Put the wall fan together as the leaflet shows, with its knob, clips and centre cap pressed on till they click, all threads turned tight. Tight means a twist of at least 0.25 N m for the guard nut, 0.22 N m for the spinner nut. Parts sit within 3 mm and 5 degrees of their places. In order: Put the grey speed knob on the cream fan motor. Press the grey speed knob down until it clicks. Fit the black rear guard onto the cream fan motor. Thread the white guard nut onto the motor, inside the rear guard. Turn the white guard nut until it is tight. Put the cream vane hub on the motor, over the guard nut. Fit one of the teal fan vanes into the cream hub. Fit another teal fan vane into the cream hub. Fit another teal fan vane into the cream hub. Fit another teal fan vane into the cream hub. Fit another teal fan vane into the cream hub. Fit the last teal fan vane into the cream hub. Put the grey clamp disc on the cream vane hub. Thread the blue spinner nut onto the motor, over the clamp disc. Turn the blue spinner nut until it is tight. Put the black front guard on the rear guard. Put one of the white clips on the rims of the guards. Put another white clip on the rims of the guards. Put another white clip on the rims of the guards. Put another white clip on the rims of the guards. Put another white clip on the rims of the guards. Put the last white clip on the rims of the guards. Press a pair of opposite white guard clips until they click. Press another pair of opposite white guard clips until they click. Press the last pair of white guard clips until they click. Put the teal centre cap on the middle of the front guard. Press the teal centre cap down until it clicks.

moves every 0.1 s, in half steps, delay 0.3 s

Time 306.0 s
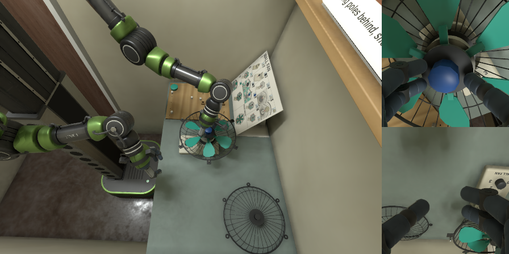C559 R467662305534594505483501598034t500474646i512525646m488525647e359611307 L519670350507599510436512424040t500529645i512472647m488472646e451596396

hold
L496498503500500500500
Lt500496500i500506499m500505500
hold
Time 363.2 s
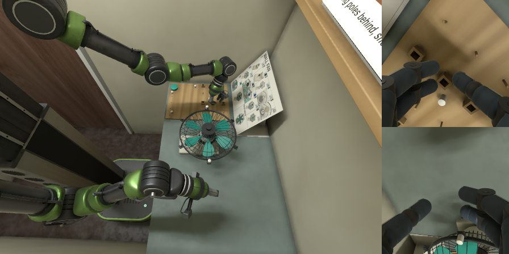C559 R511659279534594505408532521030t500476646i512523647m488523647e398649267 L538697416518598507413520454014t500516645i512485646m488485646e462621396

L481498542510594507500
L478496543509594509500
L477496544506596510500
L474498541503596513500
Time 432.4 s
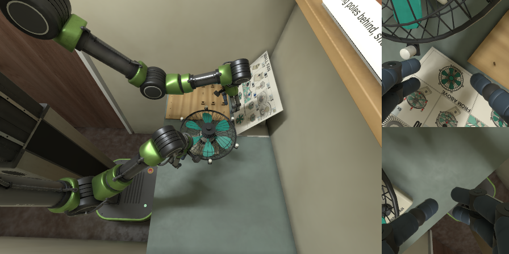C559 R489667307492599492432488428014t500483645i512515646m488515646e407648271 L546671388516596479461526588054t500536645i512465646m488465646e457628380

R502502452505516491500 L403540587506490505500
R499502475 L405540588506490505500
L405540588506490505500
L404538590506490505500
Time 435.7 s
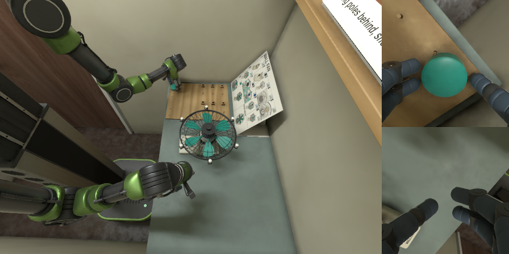C559 R490668290500600500419500441014t500483645i512515646m488515646e399649267 L471710458501600498435502576054t500536645i512465646m488465646e415646391

Lt500495500i500505500m500505500
Lt500495500i500505500
Lt500495500i500505500m500505500
Lt500498500i500505500m500505500
Li500501500m500501500
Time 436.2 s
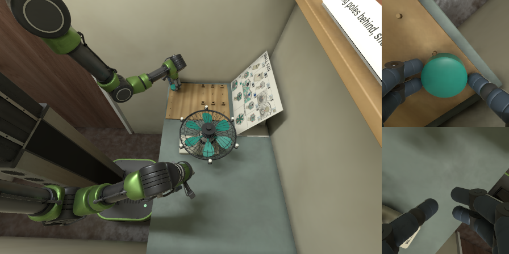C559 R490668290500600500419500441014t500483645i512515646m488515646e399649267 L471711458501600498435502576045t500532646i512469647m488469646e415646391

Lt500490498i500507499m500506499
Lt500481494i500513496m500513496
L499494497t500475491i500519494m500518495
L505476487501504498500t500477492m500518495
L514456469501510498500t500477492i500520494m500519495
L528442442501520498500
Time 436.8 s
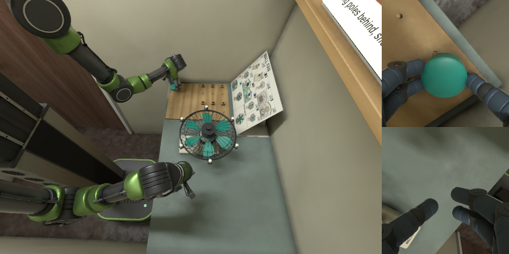C559 R490668290500600500419500441014t500483645i512515646m488515646e399649267 L471710458501600498435502576041t500529645i512470646m488470646e415646391

L539436416502530501500
L548436399500538500500
L551436391500542500500
L552438390497542501500
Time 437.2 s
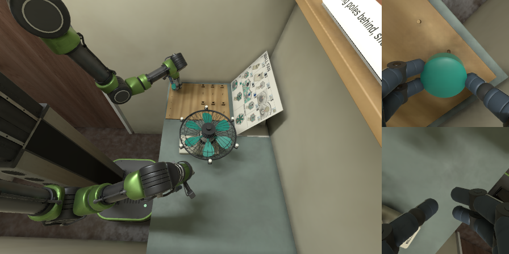C559 R490668290500600500419500441014t500483645i512515646m488515646e399649267 L475703451501600499442502581041t500529645i512470646m488471646e413647388

L552436390497542501500
L550434391497544501500
L547430391498544499500
L546426393500544500500
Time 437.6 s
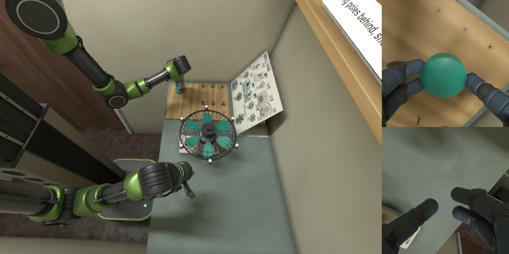C559 R490668290500600500419500441014t500483645i512515646m488515646e399649267 L483693433501600499462501592041t500529645i512470646m488471646e411648383

L546426393500544500500
L546426393498544499500
L544428392498544499500
L545430391498542499500
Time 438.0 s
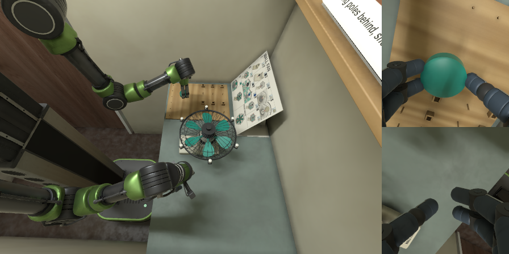C559 R490668290500600500419500441014t500483645i512515646m488515646e399649267 L491682416500600499485501599041t500529645i512470646m488471646e413648380

R498498499 L546432389498540499500
L547436387497540501500
L548442385497540501500
L550448382499542502500
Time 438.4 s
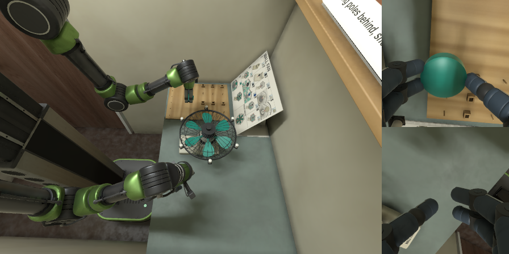C559 R490668290500600500419500441014t500483645i512515646m488515646e399649267 L499670399500600499509501600041t500529645i512470646m488471646e417647378

L549454379500542500500
L549460379498542499500
L548466376498542499500
L549470379498542499500
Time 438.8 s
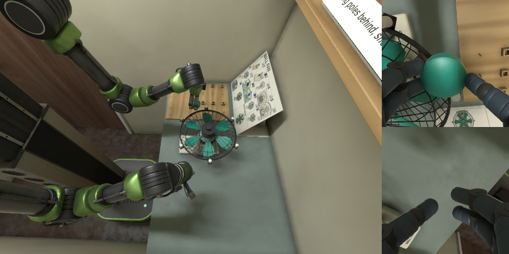C559 R490668290500600500419500441014t500483645i512515646m488515646e399649267 L507662380499600499531501595041t500529645i512470646m488471646e426645374

L547476382498540499500
L541482398498534499500
L533488418498526499500
L519492449498516499500
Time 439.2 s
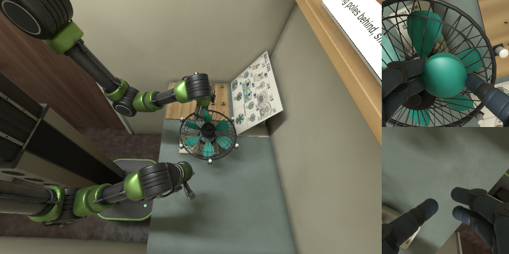C559 R490668289500600500419500441014t500483645i512515646m488515646e399649267 L515657361499600499553502585041t500529645i512470646m488471646e433642367

L510494476
L502496492500504500500
hold
hold
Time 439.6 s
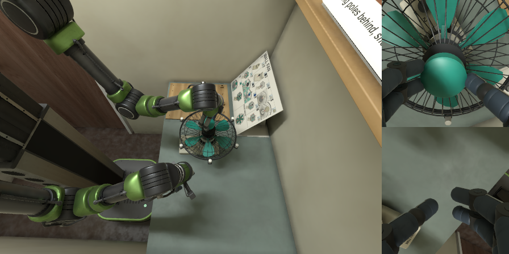C559 R490668289500600500419500441014t500483645i512515646m488515646e398649267 L520656350499600499562502578041t500529645i512470646m488471646e437639363

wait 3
L499500502
hold
hold
L497498501
hold
Lt500478493i500521494
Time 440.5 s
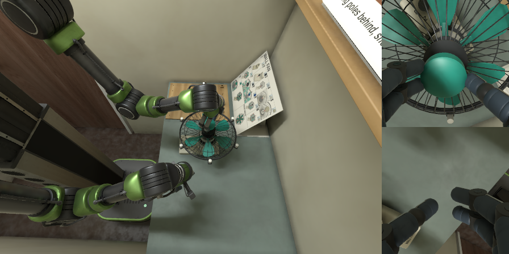C559 R490668289500600500419500441014t500483645i512515646m488515646e398649267 L520656350498600499563502578041t500529645i512470646m488471646e438639363

L497498501
L497500501
L499506502
L499510502498500499500
L498514504
L496514503
L497514501
L497512501497500501500
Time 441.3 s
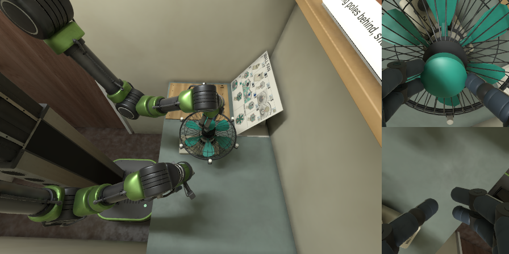C559 R490668289500600500419500441014t500483645i512515646m488515646e398649267 L520657350499600499563502578041t500529645i512470646m488471646e437639363

L497510501
L497508501
L497506501500500500500
L497506501
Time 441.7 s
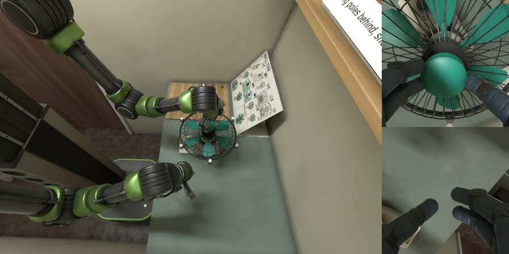C559 R490668289500600500419500441014t500483645i512515646m488515646e398649267 L520659351498600498563503578041t500529645i512470646m488471646e436640364

hold
L498504499
L498504499
L498504499
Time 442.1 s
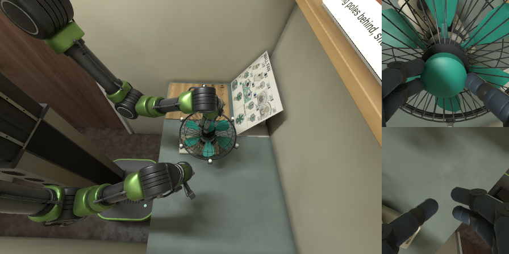C559 R490668289500600500419500441014t500483645i512515646m488515646e398649267 L520660351498600497563503578041t500529645i512470646m488471646e436640364

L497506501
L499506502
L499506502
L499504502
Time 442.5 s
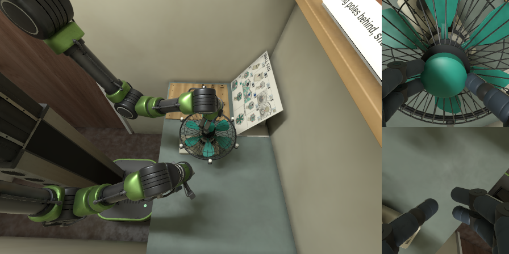C559 R490668289500600500419500441014t500483645i512515646m488515646e399649267 L520661351498600497563503578041t500529645i512470646m488471646e435640364

L497504501
hold
hold
hold
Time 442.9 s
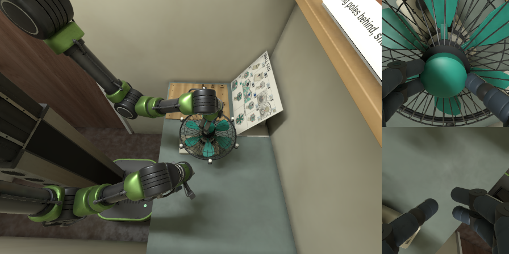C559 R490668289500600500419500441014t500483645i512515646m488515646e398649267 L520662351498600497563503578041t500529645i512470646m488471646e435640364

Lt500482495i500517496m500516496
Lt500493499i500507499m500506499
Lt500501500i500499500m500499500
Lt500502500i500498500m500498500
Lt500503500i500497500m500497500
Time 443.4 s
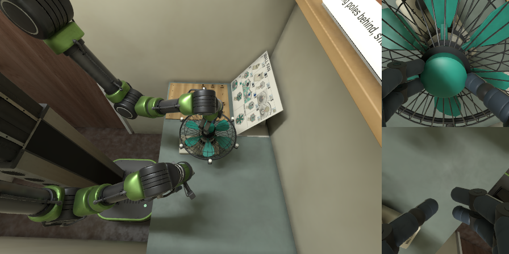C559 R490668289500600500419500441014t500483645i512515646m488515646e399649267 L520663351498600497563503578042t500529645i512470647m488470646e435641364

Lt500503500i500497500m500497500
Li500497500m500497500
Lt500502500i500498500m500498500
L498496499t500502500
L496480498
L494462495
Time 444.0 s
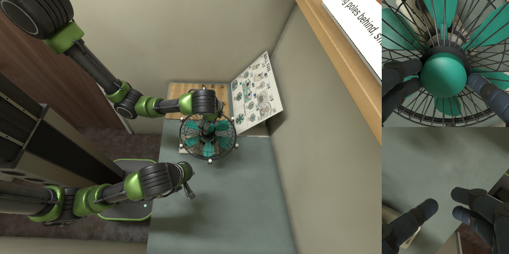C559 R490668289500600500419500441014t500483645i512515646m488515646e399649267 L520663351498600497563503578051t500534645i512466647m488466646e435641364

L481460479t500501500
L471472465
L465492459
L466508465
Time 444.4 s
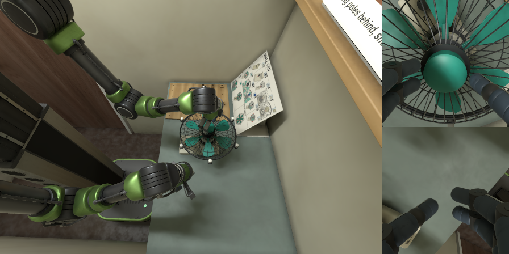C559 R490668289500600500419500441014t500483645i512515646m488515646e399649267 L519659350498600497563503578053t500535645i512465647m488466646e436640363

L478518477
L488522489
L496524495
L496524498
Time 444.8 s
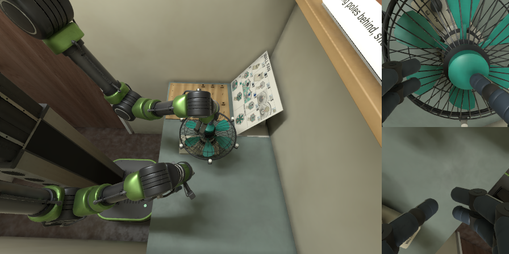C559 R490668289500600500419500441014t500483645i512515646m488515646e399649267 L515659344498600497563503578053t500536645i512465647m488465646e433641362

L496526498t500500501
hold
L497522501t500501502
L497522501
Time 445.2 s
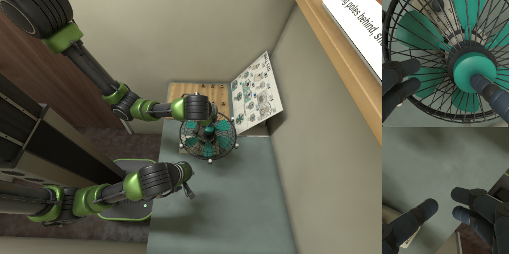C559 R490668289500600500419500441014t500483645i512515646m488515646e399649267 L514660343500600499562501578053t500536644i512465647m488465646e432641362

hold
hold
R492510516492486498500t500505500i500495500m500495500 L497496501t500494501i500508500m500507500
R484524532485468494500 L497472496495502506500t500489501i500512500m500512500
R473542552474450489500t500502500i500499500m500499500 L502462479495512506500i500512500m500512500
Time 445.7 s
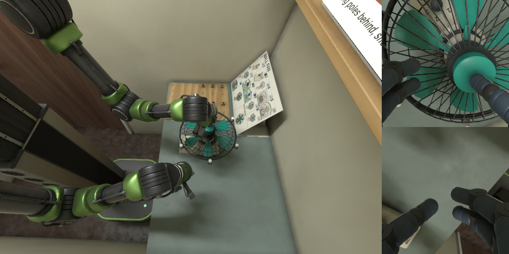C559 R490668289500600500419500441014t500483645i512515646m488515646e399649267 L514660343501600500562500578053t500535645i512465647m488465646e432641362

R466554566468438484500t500505498i500496499m500496499 L509460457494524504500t500488500i500511500m500511500
R458558573462432478500t500501500i500499500m500499500 L511482436495534504500t500496499i500503499m500503499
R457560575460432473500t500504499i500496499m500496499 L514506424495540504500t500489497i500509498m500508498
R460558578463432467500t500507497i500494498m500494498 L517526419495542504500t500497500i500502500m500501500
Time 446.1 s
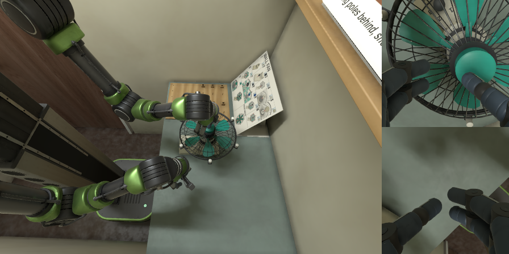C559 R488674296506599489434496425006t500488645i512511646m488511646e395649267 L515656340498600498566503575029t500524646i512478647m488478647e435640360

R462556582467430463500t500499501i500501501m500501501 L519536415495544504500t500491497i500508498m500507498
R463558589473428461500i500503501 L518538417495544504500t500502501i500499501m500500501
R464558596477428461500m500503501 L518536421496542503500t500497499i500503499m500503499
R465560603483428460500 L514530433496536503500t500504502i500497501m500498501
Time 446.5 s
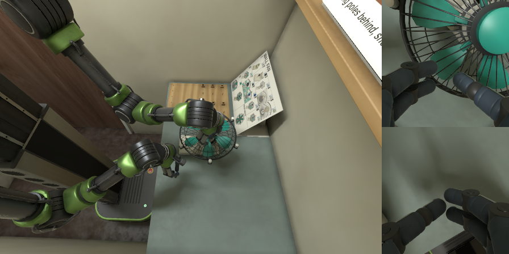C559 R482683308529592474465486408000t500493643i512507645m488507645e387649262 L518658328494600497581507558016t500516644i512484646m488483645e437638356

R465558608489432461500 L510524446497528501500m500499501
R470554611492438462500 L506514467497518501500
R474548608494444468500 L502506483m500499501
R480536595496456473500
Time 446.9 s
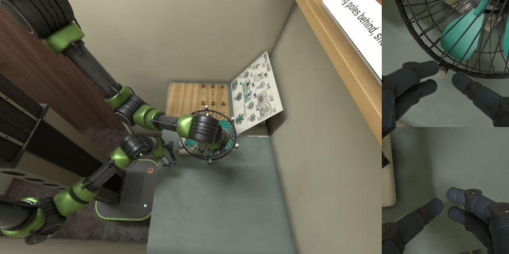C559 R477692324557580481499478402004t500489646i512510647m488509646e384648256 L521664316491600497591509539017t500517645i512484646m488483646e439636353

R487522579498468481500
R491512552499482488500
hold
R496500512501496498500
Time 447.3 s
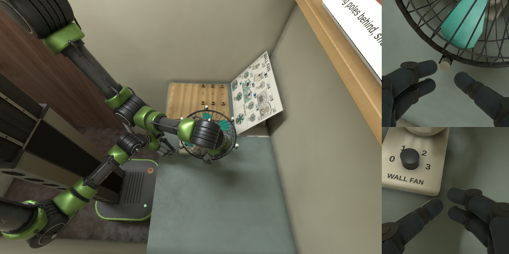C559 R474698340573569496520473406004t500489646i512510647m488509646e387648256 L521665314491600496593510536019t500519645i512483646m488482647e440636352

hold
R497500501
hold
R509504500 L497508501
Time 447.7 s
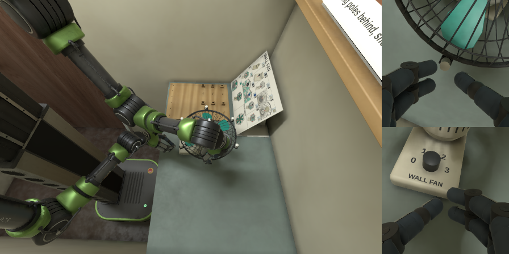C559 R474699343574567499523472407004t500489646i512510647m488509646e388648257 L521665314491600496593510536019t500519645i512483646m488482647e439636352

R525512499 L497522501
R543520500 L497536501
R552526500 L497540501
R549526501 L497536501
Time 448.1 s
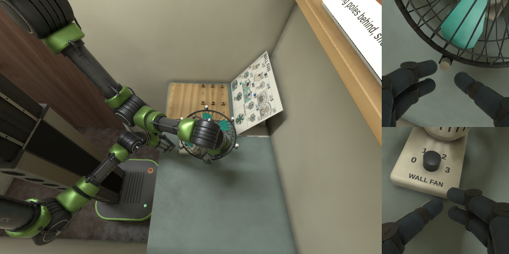C559 R475700343574567499524472407004t500489646i512510647m488509646e388648258 L521666314491600496593510536019t500519645i512483646m488482647e439636352

R540528500 L499528502
R527526500 L497520501
R513524500
R505518498
